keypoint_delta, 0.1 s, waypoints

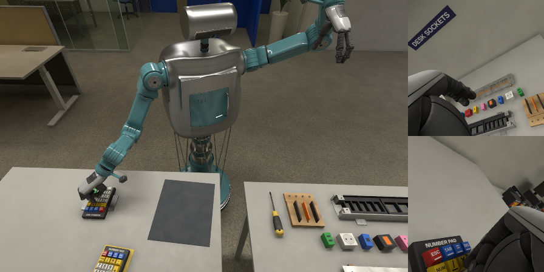R -436 771 455, -14 99 -9, -82 -17 -54, 0, tips 21 44 80, 17 46 124, 6 44 75. L 422 290 735, 0 100 0, -35 0 94, 96, tips 15 12 123, 21 -106 124, 4 -106 125. Base. Camera 819, 0 68 73, 100 0 0

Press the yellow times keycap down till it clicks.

R510490489500500502500500502t500500500i499502501m500500500 L500501501500499499500499499 B500500500
